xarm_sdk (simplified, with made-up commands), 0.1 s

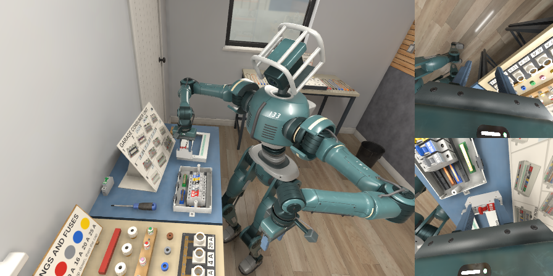R 379 -233 138, 0 -1 -100, 76 -65 0, 44. L 395 376 196, 0 0 -100, 100 -1 0, 54. Base. Camera 804 559 847, -47 -66 -58, -84 54 6
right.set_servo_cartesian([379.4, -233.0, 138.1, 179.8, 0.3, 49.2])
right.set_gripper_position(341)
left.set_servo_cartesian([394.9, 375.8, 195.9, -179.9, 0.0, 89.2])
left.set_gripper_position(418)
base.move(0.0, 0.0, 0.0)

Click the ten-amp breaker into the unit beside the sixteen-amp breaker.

right.set_servo_cartesian([379.4, -233.0, 138.4, 179.8, 0.2, 49.2])
right.set_gripper_position(264)
left.set_servo_cartesian([394.9, 375.7, 195.9, -179.8, -0.1, 89.2])
base.move(-7.2, -4.6, 4.1)
